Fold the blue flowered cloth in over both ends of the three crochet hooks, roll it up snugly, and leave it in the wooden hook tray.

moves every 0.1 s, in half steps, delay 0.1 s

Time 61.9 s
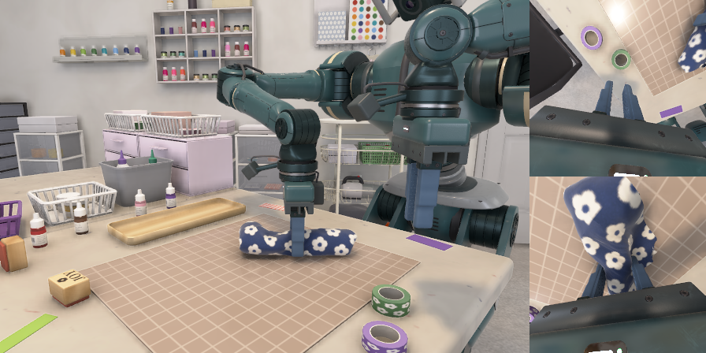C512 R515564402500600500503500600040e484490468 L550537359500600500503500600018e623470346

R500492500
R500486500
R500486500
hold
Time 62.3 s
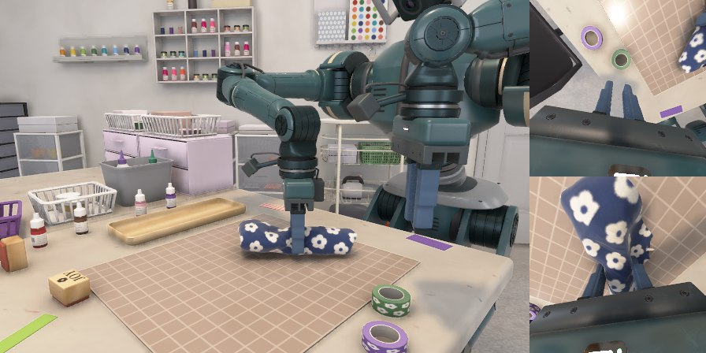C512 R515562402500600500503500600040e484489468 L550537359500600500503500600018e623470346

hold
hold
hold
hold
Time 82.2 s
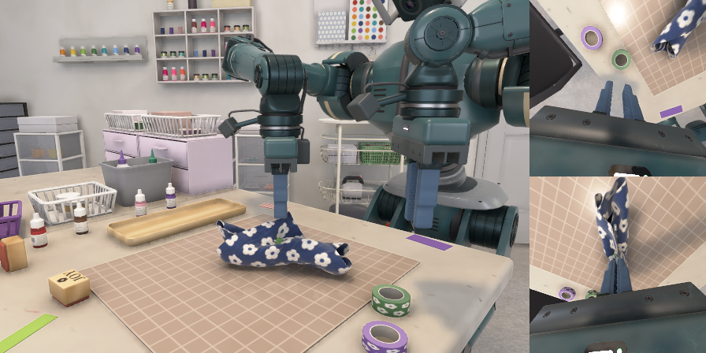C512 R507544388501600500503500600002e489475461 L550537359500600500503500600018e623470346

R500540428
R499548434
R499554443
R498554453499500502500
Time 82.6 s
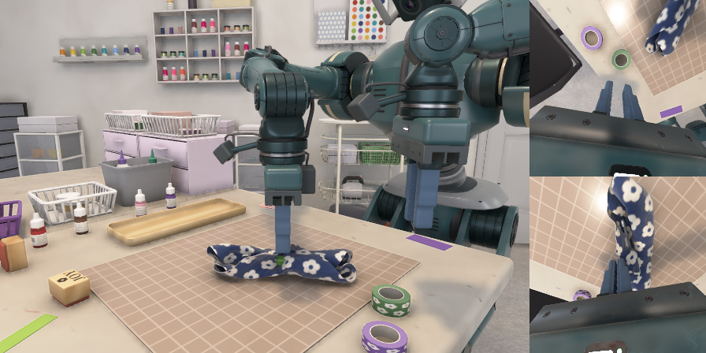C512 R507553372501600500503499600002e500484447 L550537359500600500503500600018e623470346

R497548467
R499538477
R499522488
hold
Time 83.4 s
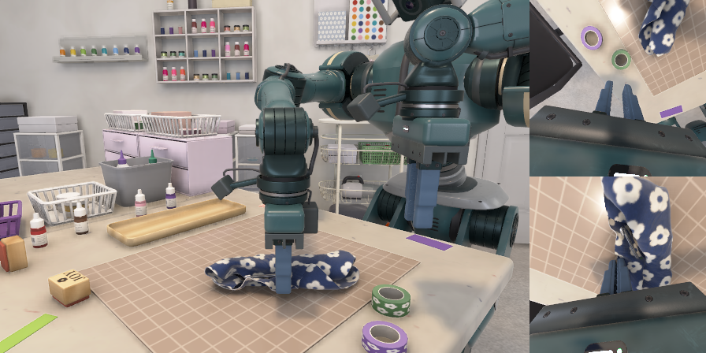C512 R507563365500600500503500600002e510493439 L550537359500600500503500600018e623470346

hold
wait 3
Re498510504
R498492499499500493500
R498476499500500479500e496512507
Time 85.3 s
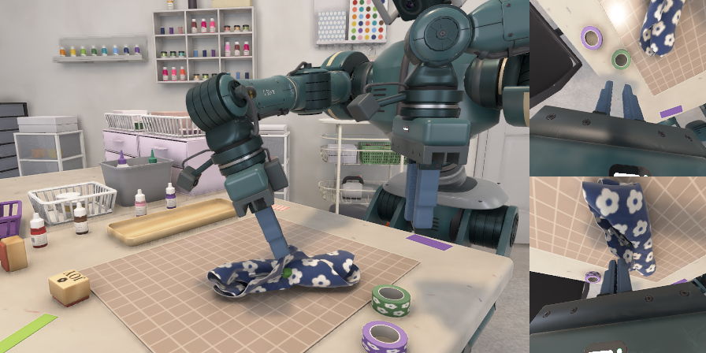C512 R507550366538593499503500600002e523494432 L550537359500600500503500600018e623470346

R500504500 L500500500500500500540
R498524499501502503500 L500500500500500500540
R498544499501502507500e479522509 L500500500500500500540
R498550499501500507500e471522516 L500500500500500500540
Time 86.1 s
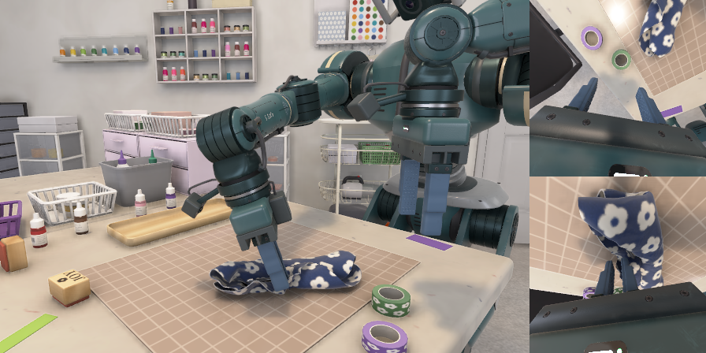C512 R507561366533594499503500600014e518499435 L550537359500600500503500600071e623469346

hold
hold
hold
hold
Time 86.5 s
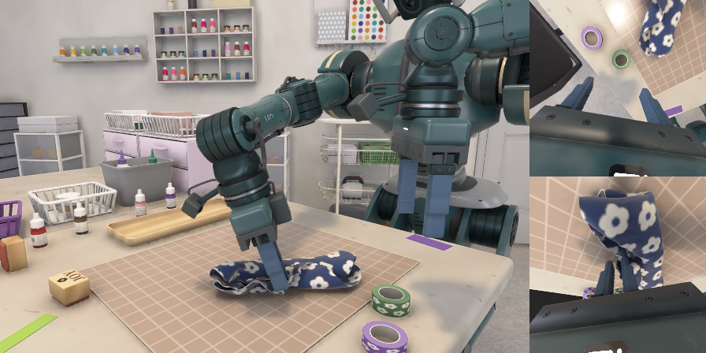C512 R507561366533594499503500600014e518500435 L550537359500600500503500600079e623469346

R501478503500500500506
R500454504
R498452520 L487502500503500499500
R503464533 L471506496507500499500
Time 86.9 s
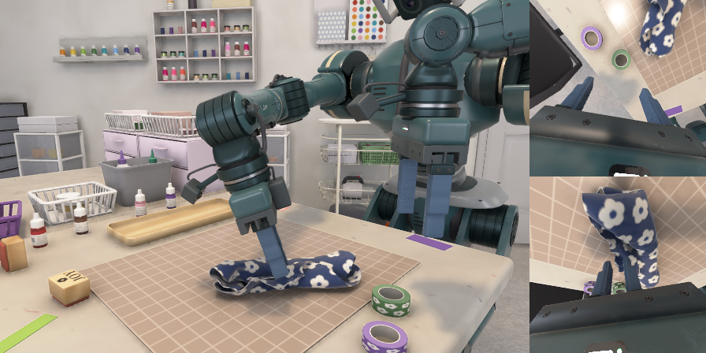C512 R507554367533595499503500600020e512499438 L550537359500600500503500600079e623469346

R500472543500500500510 L463508493507500499500
R502478547496500503500 L452510492509500500500
R504486552489500508500 L437514491512500499500
R504494552484500509500 L426516490513500500500
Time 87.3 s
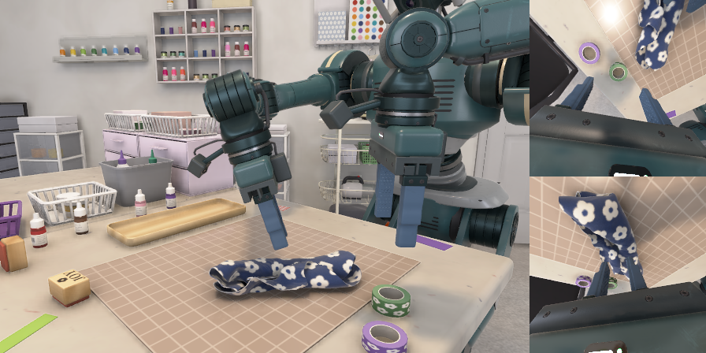C512 R507549376530595496504503600030e497499451 L540539357500600507503493600079e616472346

R505496546479502514500 L416518491513500500500
R508494536476502514500 L412520495513500500500
R506496531474502515500 L410524506512500499500
R504498530474502515500 L413526514509500500500
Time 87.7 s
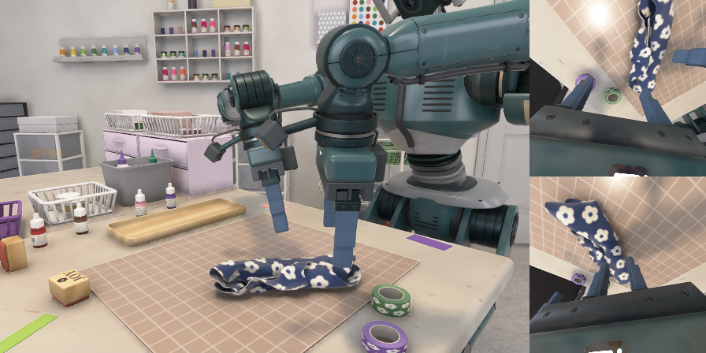C512 R508548386519596479504520598030e485501469 L522543356501598518503482598079e598478351

R504498530476502514500 L417528523
R505496525480502512500 L426528528502500501500
R504498514488500505500 L444522524
R503500504497500501500 L461514518
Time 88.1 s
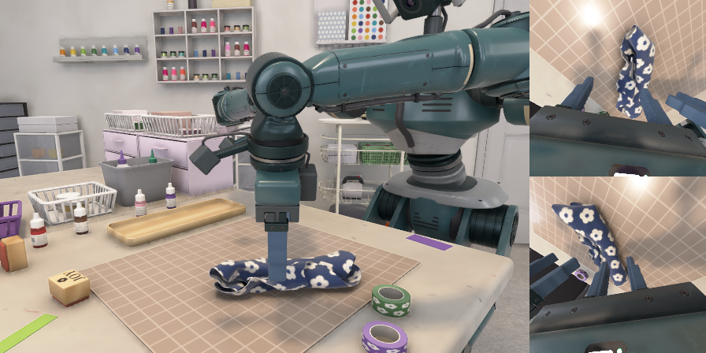C512 R509547392509592463503537593030e480503482 L505549361502598521503478598079e578486364

L480508507
L495502502
hold
hold
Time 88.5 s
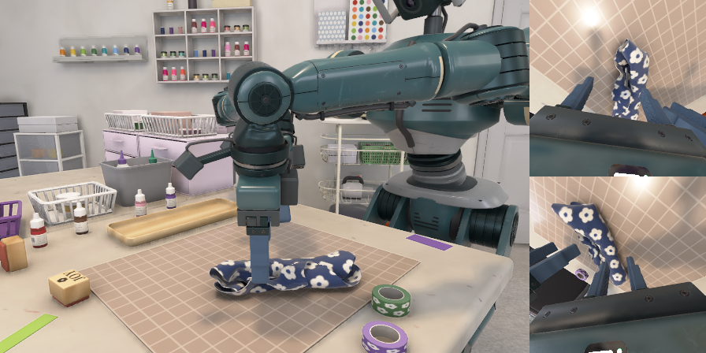C512 R509547392509592463503537593030e480503483 L501550363501598521503479598079e572489371

R517506486497492510480 L500500500500500500460
R536512472495482518500 L500500500500500500460
R544516465493478521500 L500500500500500500460
R542518464493480521500 L500502500500498500460
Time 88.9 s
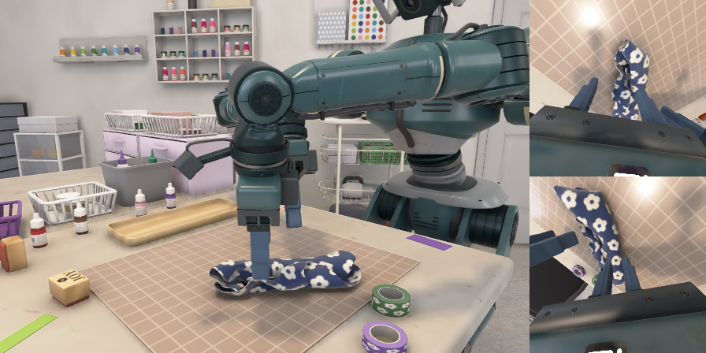C512 R514549387505592461492539592014e481503479 L501550363501598521503479598061e572489371

R539518469493482517500 L501508507500488496460
R531518476494484515500 L501514514499478488464
R519522485497490510500 L501518519499472486500
R511524492497494505500 L501518519499472486500
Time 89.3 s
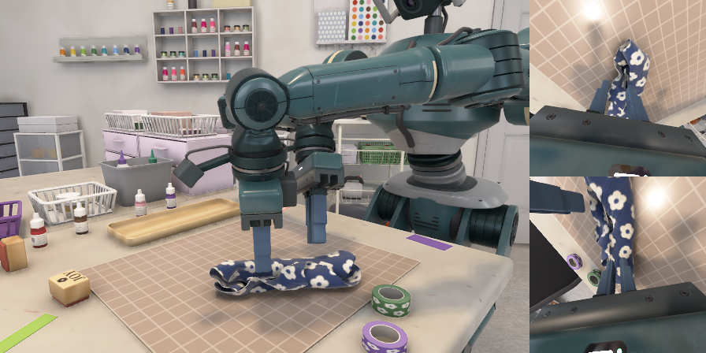C512 R521553381498590457475541588010e485504470 L501552365504598521491480597025e571489372

R506526497499498502500 L501520519499472486500
R503524499 L499522518500474487500
R500516500 L501522514501482489500
L501522510499490493500
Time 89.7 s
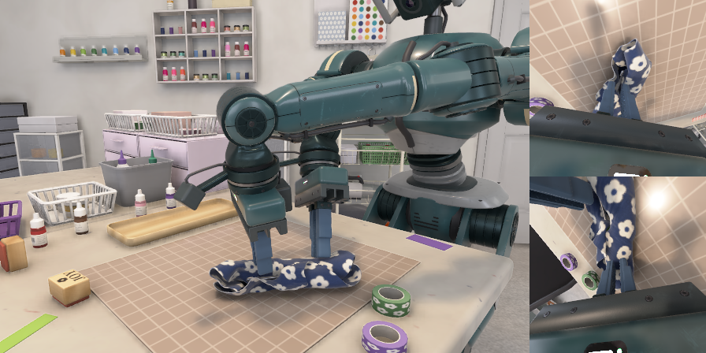C512 R522558381497590457473541587010e486507469 L501557369510597522470482594012e568493377

L502522505499496497500
L500522504
L501522503
L501520503
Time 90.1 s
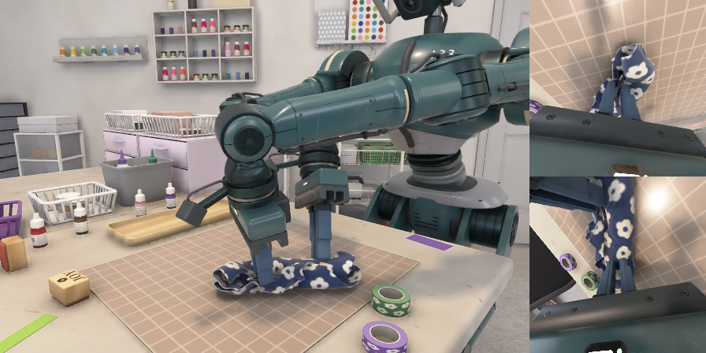C512 R522559381497590457473541587010e486507469 L501562370511597522466483593012e566496380

L500512500
L500504500
hold
hold
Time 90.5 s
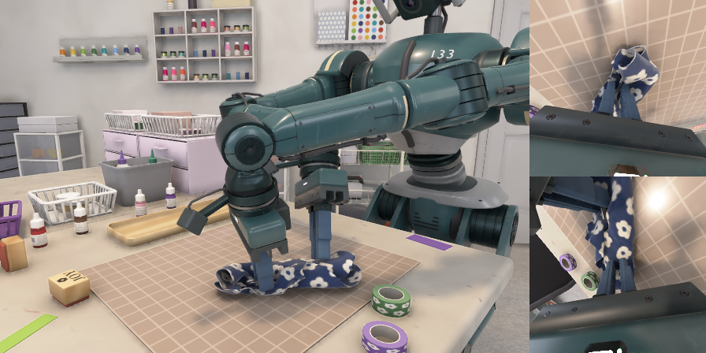C512 R522559381497590457473541587010e486507469 L501564371511597522467483593012e566497380

hold
hold
hold
hold
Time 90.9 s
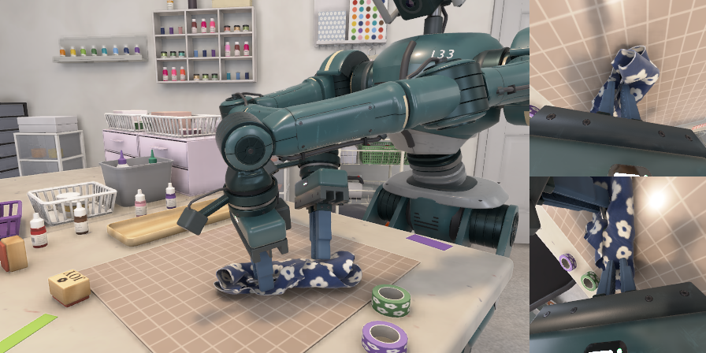C512 R522559381497590457473541587010e486507469 L501564371511597522467483593012e566497380

hold
hold
hold
hold
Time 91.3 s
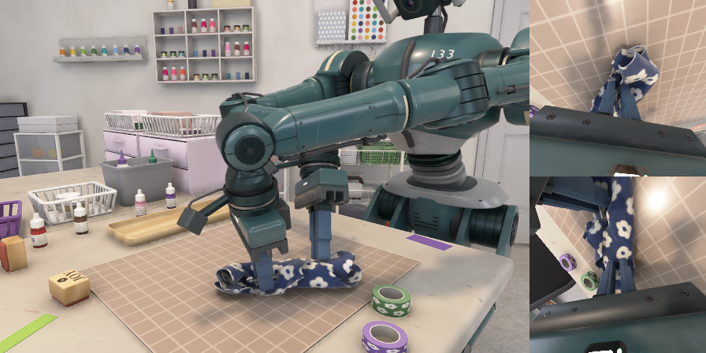C512 R522559381497590457473541587010e486507469 L501564371511597522467483593012e566497380

hold
R500502500 L500502500500500500488
R500504500
R500506500
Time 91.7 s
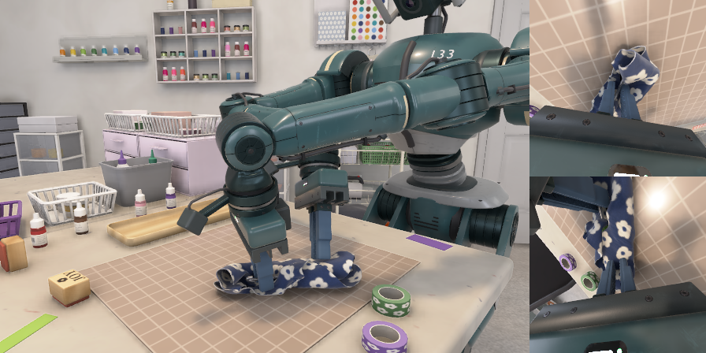C512 R522559381497590457473541587009e486507469 L501564370511597522467483593012e566497380

hold
R499504502
hold
R498504499 L499500502
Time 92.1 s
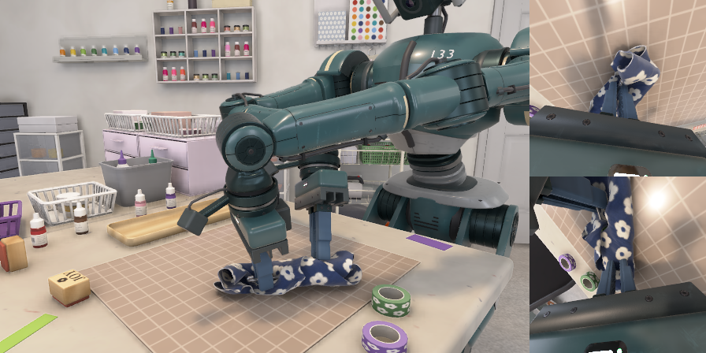C512 R522559381497590457473541587010e486507469 L502564370511597522467483593005e566497380

hold
hold
hold
L497498501
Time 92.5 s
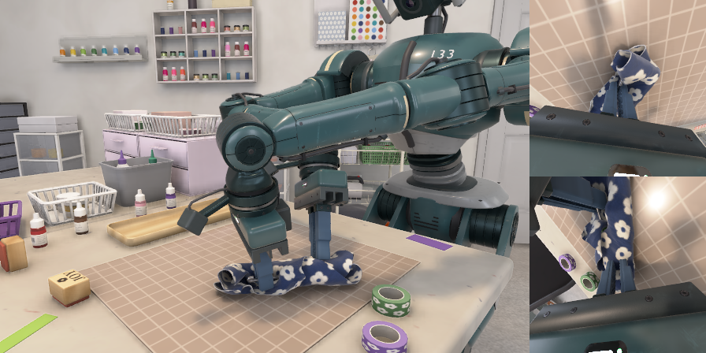C512 R522559381497590457473541587009e486507469 L502564370511597521468483593005e566497380

L497494501
L496490500
L494488499
L492492498
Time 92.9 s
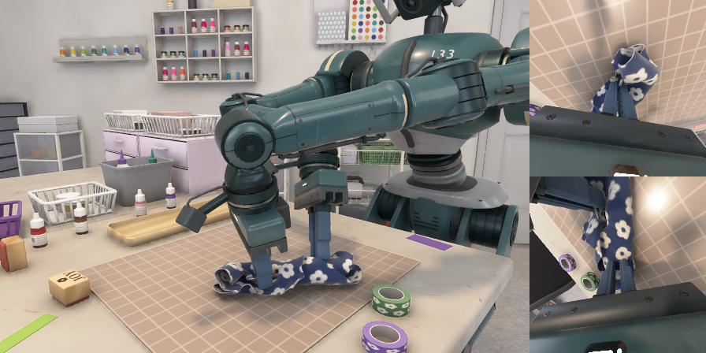C512 R522559381497590457473541587009e486507469 L501563370511597521468483593005e566497381

L494494499e473514558
R502506501 Le476514557
R500500500500500500500 L500500500500500500500e500500500
hold
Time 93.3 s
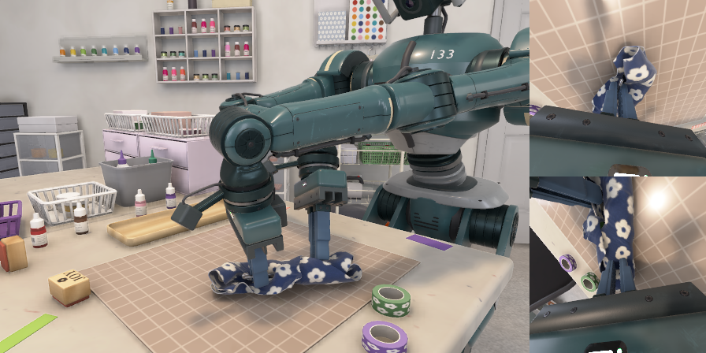C512 R522559381497590456473541587009e486507469 L500562370510597521468483593005e561499391

hold
hold
hold
hold
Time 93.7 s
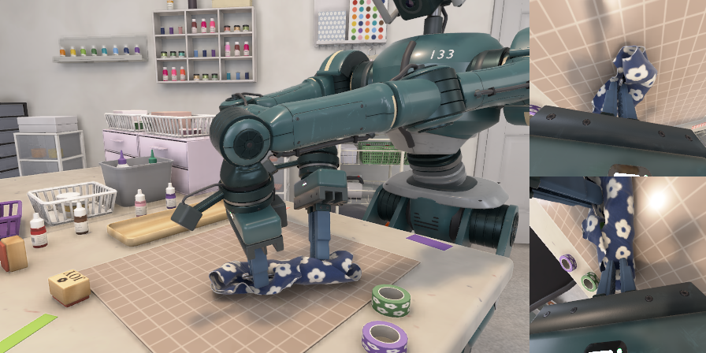C512 R522559381497590456473541587010e486507469 L500562369510597521468483593005e562499388

hold
R500504500
hold
R500504500
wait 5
L501498503
hold
L502498501
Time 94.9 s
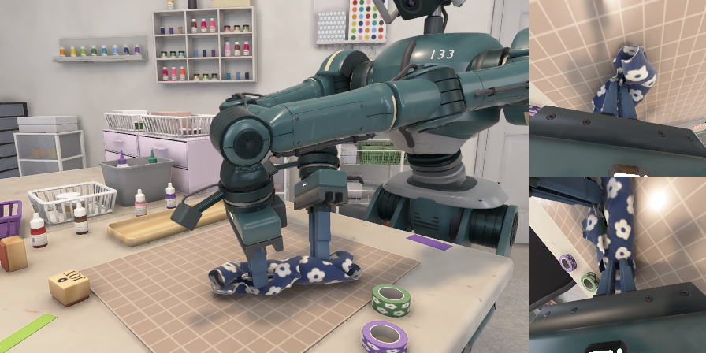C512 R522559380497590456473541587009e486507469 L500562369510597521468483593005e562499388

hold
hold
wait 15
L502498501
L496496498499498502500e512490477
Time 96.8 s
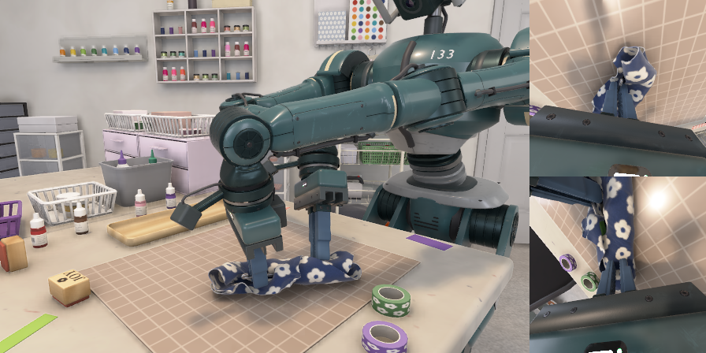C512 R522559380497590456473542587009e486507469 L500562369510597521468483593005e562498387

L492494498496498507500e523482449
L490492497495498509500e523478453
R500504500 L488492496494498511500e516484466
L488494496495498509500e513492475
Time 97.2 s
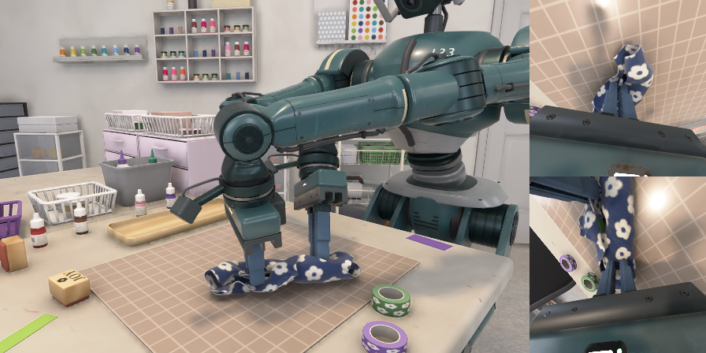C512 R522559380497590456473541587009e486507469 L498561369506598519468484593005e566495380

L487494495494498511500e510490478
L487496495494500511500
L487492495495500509500
L488494496495498509500
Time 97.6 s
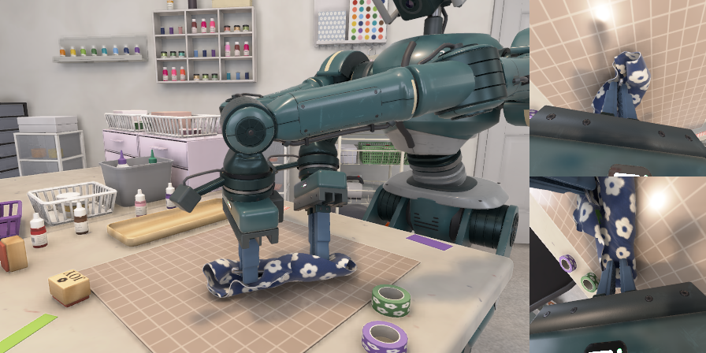C512 R522559380497590456473541587009e486507469 L496560368499599515469486594005e569493375

L488494496494498511500
L488494496494500511500
L487494495494500511500
L487496495494500511500
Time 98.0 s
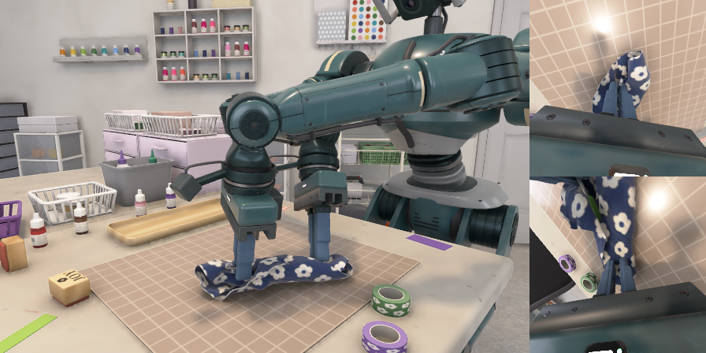C512 R522559380497590456473541587009e486507469 L493559367492599511469487594005e571491372

L487496495494498511500
hold
L495502497
hold
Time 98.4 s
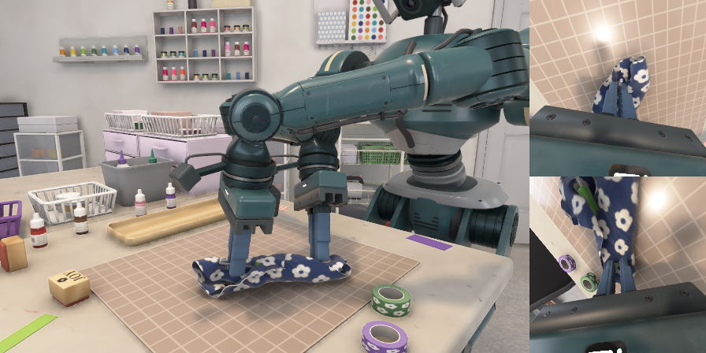C512 R522559381497590456473541587009e486507469 L491557367487599508469488594005e572489371

hold
hold
hold
hold
